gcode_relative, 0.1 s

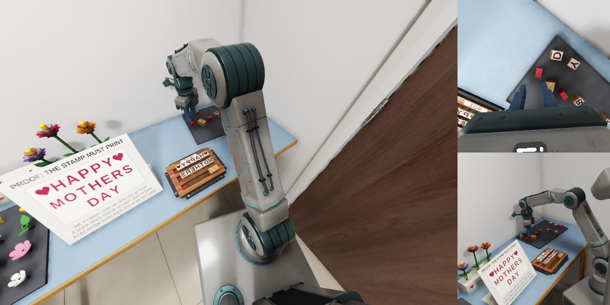R 592 134 73, -1 0 -100, 81 -59 -1, 32. Camera -4 129 531, 59 -18 -79, -28 -96 0

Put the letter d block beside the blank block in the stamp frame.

G91 G1 X19.3 Y2.7 Z-2.5 A0.1 B-0.2 C-3.8 S31.6
